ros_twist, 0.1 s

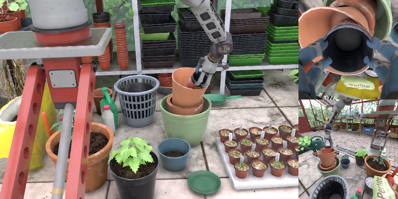R 735 -479 606, 44 31 -84, -89 10 -44, 63, tips 18 -41 146, 18 39 146, -18 36 146, -18 -39 146. Base. Camera -613 -281 1200, 89 4 -46, 2 -100 -5

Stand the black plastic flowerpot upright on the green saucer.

twist: {linear: {x: -0.040, y: -0.025, z: 0.073}, angular: {x: 0.00, y: 0.00, z: 0.00}}
gripper: {position: 0.049}
thumb: {thumb_x: 0.000, thumb_y: 0.000, thumb_z: 0.000}
index: {index_x: 0.000, index_y: 0.000, index_z: 0.000}
middle: {middle_x: 0.000, middle_y: 0.000, middle_z: 0.000}
ring: {ring_x: 0.000, ring_y: 0.000, ring_z: 0.000}
cmd_vel: {linear: {x: 0.000, y: 0.000}, angular: {z: 0.00}}
